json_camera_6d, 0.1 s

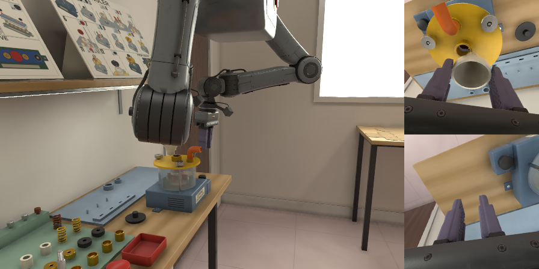R 10 38 1077, -7 98 17, -46 12 -88, 25. L -93 11 900, -10 95 30, -72 14 -68, 55. Base. Camera 383, -1 -98 -19
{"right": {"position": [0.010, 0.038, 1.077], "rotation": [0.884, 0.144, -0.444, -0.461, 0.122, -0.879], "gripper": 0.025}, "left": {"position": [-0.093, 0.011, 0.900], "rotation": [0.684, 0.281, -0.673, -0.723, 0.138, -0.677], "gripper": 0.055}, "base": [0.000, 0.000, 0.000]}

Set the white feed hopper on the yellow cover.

{"right": {"position": [0.008, 0.038, 1.084], "rotation": [0.878, 0.084, -0.470, -0.478, 0.169, -0.862], "gripper": 0.025}, "left": {"position": [-0.079, 0.009, 0.907], "rotation": [0.659, 0.286, -0.696, -0.746, 0.134, -0.652], "gripper": 0.046}, "base": [0.000, 0.000, 0.000]}
